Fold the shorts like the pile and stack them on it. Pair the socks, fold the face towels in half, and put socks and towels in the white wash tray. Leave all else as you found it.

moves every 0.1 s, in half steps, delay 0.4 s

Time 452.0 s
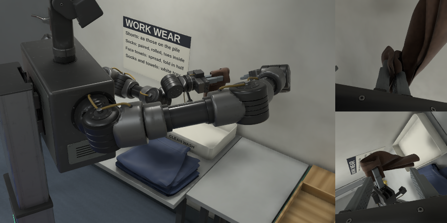C532 R588672576469558576522582447070e566625470 L570677606592496538462500592007e463701622

hold
hold
hold
hold
hold
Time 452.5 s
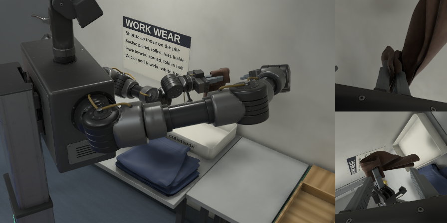C532 R588672576469558576522582447070e566625470 L570677606592496538462500592007e463701622

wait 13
L501508503508502510500
L502516504517504522500
L503522507523506528500
L504522505523506528500
L501524506522506530500
L502522504522506530500
L501522506524506529500
L501522506524506529500
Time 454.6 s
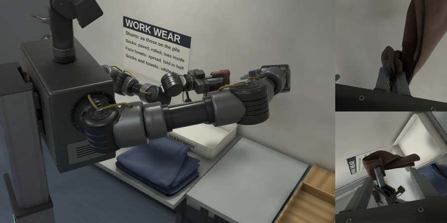C532 R588672576469558576522582447070e566625470 L571680606593505536465485593007e462698626

L501524506522506530500
L501524506522506530500
L501524506523506528500
L501522506523506528500
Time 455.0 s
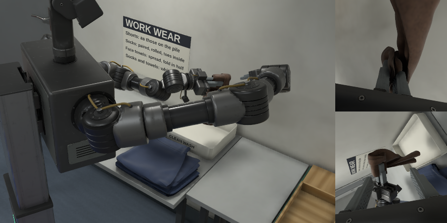C532 R588672575469558576522582447070e566625470 L571685607592518534473465590007e461695630

L500522507522504530500
L500522507522504530500
L500524507523506528500
L500522507527508528500
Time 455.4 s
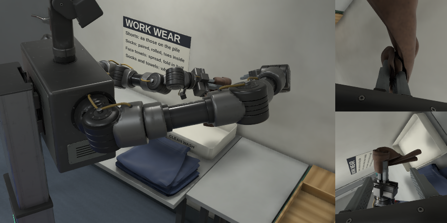C532 R588672576469558576522582447070e566625470 L571689609589530534485448584007e461696629

L500512504546520533500
L500504500567534536500
L500498500580544538500
L500500500582546539500
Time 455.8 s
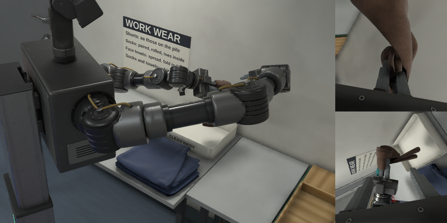C532 R588673575469558576522582447070e566625470 L572694610583542537499435576007e463698625

L500500500584548540500
L499500497577544538500
L500500500551530524500
L500500500521512511500
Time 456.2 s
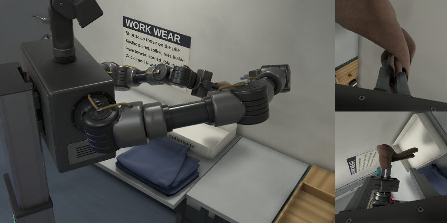C532 R588672575469558576522582447070e566625470 L572695611581545538531412537007e465692629

hold
hold
hold
hold
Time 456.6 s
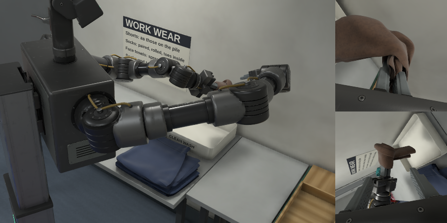C532 R588673575469558576522582447070e566625470 L572695611581545538553416487007e466687631

hold
hold
hold
hold
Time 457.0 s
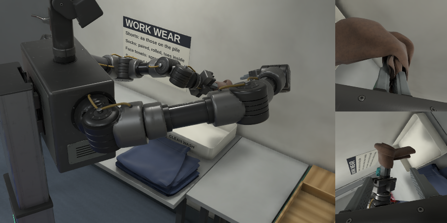C532 R588672576469558576522582447070e566625470 L572695611580545538553416487007e467687631

hold
hold
hold
hold
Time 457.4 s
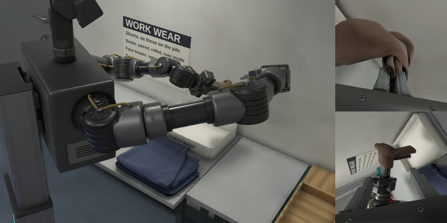C532 R588672576469558576522582447070e566625470 L572695611581545538553416487007e467687631

hold
hold
hold
hold
